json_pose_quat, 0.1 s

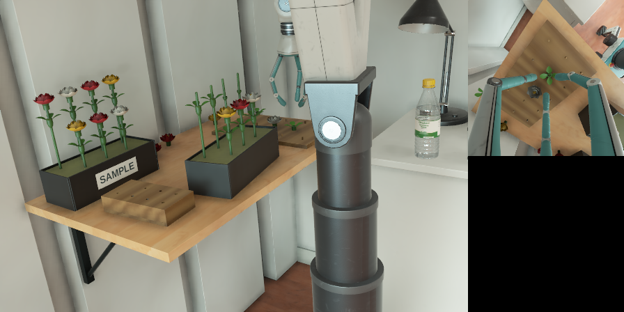R 299 -554 101, 4 -5 -100, 0 100 -5, 45, tips 0 -29 200, 25 14 200, -25 15 200. Base. Camera -235 845 498, 45 -82 -35, -89 -44 -10
{"arm": {"position": [0.299, -0.554, 0.101], "rotation": [0.021, -0.001, 1.000, -0.023], "gripper": 0.045, "thumb": [0.000, -0.029, 0.200], "index": [0.025, 0.014, 0.200], "middle": [-0.025, 0.015, 0.200]}, "base": [0.000, 0.000, 0.000]}

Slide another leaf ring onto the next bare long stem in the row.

{"arm": {"position": [0.297, -0.561, 0.072], "rotation": [0.023, 0.048, 0.998, -0.025], "gripper": 0.046}}
